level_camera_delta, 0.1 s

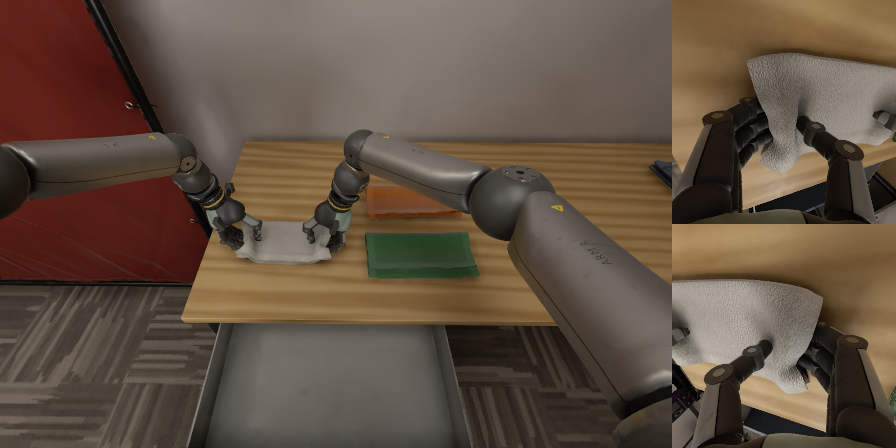R -41 639 497, -32 95 0, 95 32 -1, 26, tips 0 -23 145, 23 22 147, 0 21 147, -23 22 147. L -235 638 505, 33 95 0, 95 -33 0, 25, tips 0 23 145, 23 -20 147, 0 -20 146, -23 -20 146. Base. Head 0 49. Camera 1443, 0 75 66, 100 0 0

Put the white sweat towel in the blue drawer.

R499502500500500500491t500505500i500495500m500495500r500495500 L501503499500500500491t500495500i500505500m500505500r500505500 B500500500 E500501
